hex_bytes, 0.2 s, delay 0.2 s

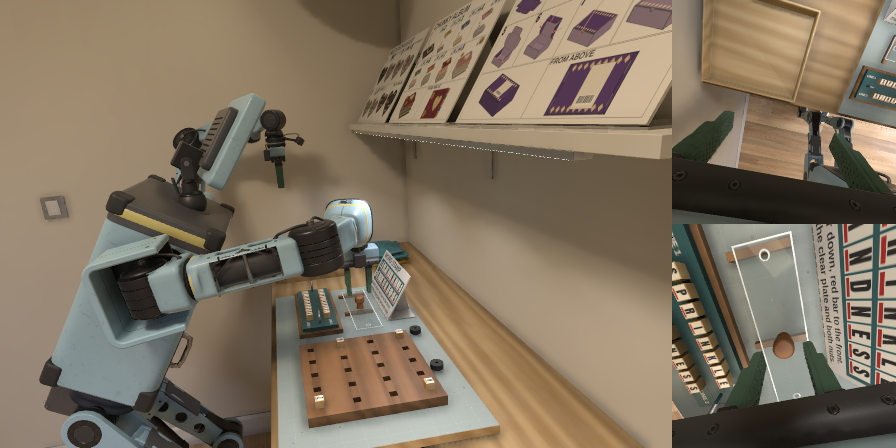R 27 463 1104, 0 100 0, 99 0 16, 44. L -208 202 1472, 0 100 0, 16 0 -99, 110. Base. Camera 554, -2 24 97, 100 8 0

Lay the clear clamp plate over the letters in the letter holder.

8018018637F77FF8069A5800800800800800800000800800800
